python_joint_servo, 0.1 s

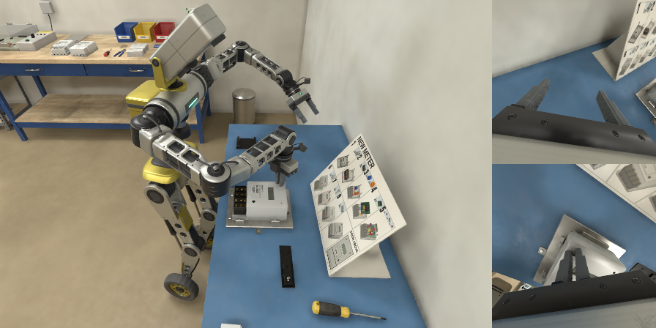R joints 79 23 -81 87 -100 94 5, 478 -77 980, 0 0 -100, 84 -54 0, 7. L joints 115 75 -123 109 -98 30 14, 533 304 1062, 69 -32 -65, -42 -91 0, 90. Torso joints 468. Base. Camera 589 -891 1737, -22 74 -64, 96 29 0
right.servo_j([1.376, 0.408, -1.408, 1.513, -1.749, 1.643, 0.086])
right.gripper.move(0.007)
left.servo_j([1.999, 1.308, -2.151, 1.907, -1.714, 0.526, 0.249])
left.gripper.move(0.090)
torso.move(0.468)
base.move(0.000, 0.000, 0.000)

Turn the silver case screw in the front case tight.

right.servo_j([1.359, 0.407, -1.383, 1.515, -1.768, 1.657, 0.554])
right.gripper.move(0.000)
